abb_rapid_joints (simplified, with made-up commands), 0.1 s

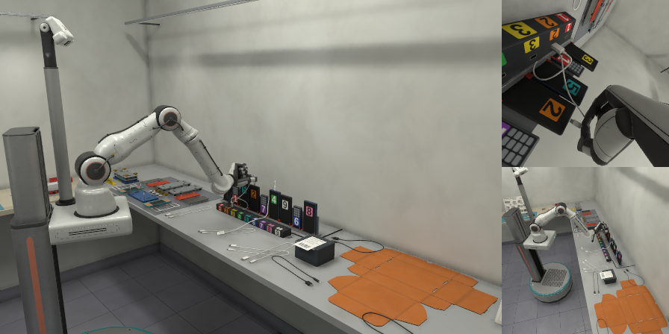R joints -11 54 94 -18 -75 -46, 844 272 978, 99 13 -6, -13 99 4, 0, tips 23 56 155, 27 74 157, 10 64 89, -15 61 80, -31 59 72. Torso joints 577. Base. Camera 106 -1651 1538, 34 91 -24, 94 -35 -1
MoveAbsJ [-10.8,54.1,94.4,-17.6,-74.7,-46.4], v10, fine, tool0;
g_MoveTo 0.0;
Set_thumb [23.3,56.4,155.4];
Set_index [27.0,73.8,157.2];
Set_middle [9.5,64.0,88.6];
Set_ring [-14.5,61.0,79.7];
Set_little [-31.1,59.4,72.3];
Set_torso [577.2];
Set_base [0.0,0.0,0.0];

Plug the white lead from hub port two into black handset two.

MoveAbsJ [-10.6,52.5,94.5,-21.6,-70.8,-46.3], v200, fine, tool0;
Set_thumb [25.4,62.4,152.4];
Set_index [28.0,67.8,154.2];
Set_middle [9.5,64.0,88.5];
Set_ring [-14.7,61.2,79.4];
Set_little [-31.0,59.3,72.1];
Set_base [0.1,-0.1,0.0];
